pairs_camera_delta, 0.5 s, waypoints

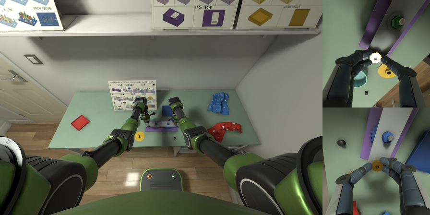R 123 137 1006, 0 54 84, -40 -77 49, 18, tips 0 -18 145, 12 16 146, -12 18 147. L -125 136 1007, -2 54 84, 39 78 -49, 18, tips 0 18 145, 12 -18 146, -12 -15 146. Base. Head 0 57. Camera 1796, 0 -54 -84

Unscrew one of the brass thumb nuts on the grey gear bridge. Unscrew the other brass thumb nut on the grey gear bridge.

R: position x=+2 y=-2 z=+1 rotation rx=-0.1 ry=-31.5 rz=-49.9 grip=-15 thumb thumb_x=+0 thumb_y=+12 thumb_z=-4 index index_x=+0 index_y=-7 index_z=-3 middle middle_x=+0 middle_y=-10 middle_z=-3 | L: position x=+3 y=-3 z=+0 rotation rx=+0.3 ry=-31.6 rz=-50.3 grip=-14 thumb thumb_x=+0 thumb_y=-14 thumb_z=-5 index index_x=+0 index_y=+9 index_z=-3 middle middle_x=+0 middle_y=+8 middle_z=-3 | base forward=+0 left=+0 turn_left=+0.0
